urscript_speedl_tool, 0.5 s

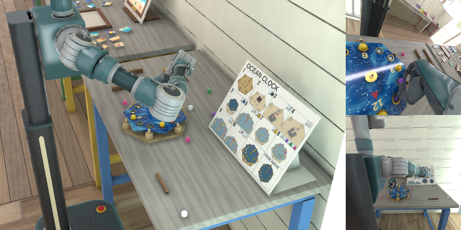R -57 999 1621, 0 100 1, -87 0 49, 7, tips 18 31 107, 18 60 109, 6 45 63, -10 43 56, -22 42 51. Base. Camera 1049, 0 55 83, 100 0 0

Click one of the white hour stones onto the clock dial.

speedl(in_tool([0.123, -0.095, -0.053, 0.01, 0.00, 0.22]), a=5)
rq_move(197)
set_thumb([-0.002, -0.017, 0.000])
set_index([-0.002, 0.022, -0.002])
set_middle([0.000, -0.003, 0.019])
set_ring([0.002, -0.007, 0.014])
set_little([0.000, -0.004, 0.012])
set_base([0.000, 0.000, 0.000])
